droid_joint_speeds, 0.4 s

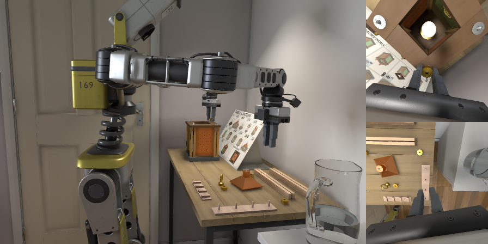R joints 86 26 -87 74 -94 90 25, 535 -137 1015, 0 0 -100, 38 -92 0, 16. L joints 79 71 -80 60 -93 87 -150, 443 571 1000, 0 0 -100, -65 76 0, 23. Torso joints 490. Base. Camera 219 -959 1199, 4 99 -14, 100 -4 2

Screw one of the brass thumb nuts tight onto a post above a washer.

[0.00, 0.00, 0.00, 0.00, 0.00, 0.00, 0.00, 0.86, 0.00, 0.00, 0.00, 0.00, 0.00, 0.00, -0.05, 0.65, 0.000, 0.000, 0.000, 0.000]
